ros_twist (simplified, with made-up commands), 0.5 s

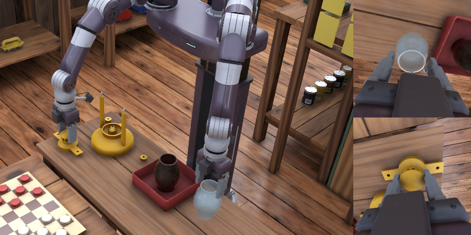R 571 -94 850, 0 1 -100, -1 -100 -1, 51. L 429 453 918, 0 0 -100, -1 -100 0, 74. Base. Camera 1351 1140 1983, -60 -55 -58, -71 70 8

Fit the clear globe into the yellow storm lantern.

right_twist: {linear: {x: 0.000, y: 0.000, z: 0.000}, angular: {x: 0.00, y: 0.00, z: 0.00}}
right_gripper: {position: 0.041}
left_twist: {linear: {x: 0.002, y: 0.000, z: -0.002}, angular: {x: 0.00, y: -0.01, z: 0.00}}
left_gripper: {position: 0.058}
cmd_vel: {linear: {x: 0.000, y: 0.000}, angular: {z: 0.000}}
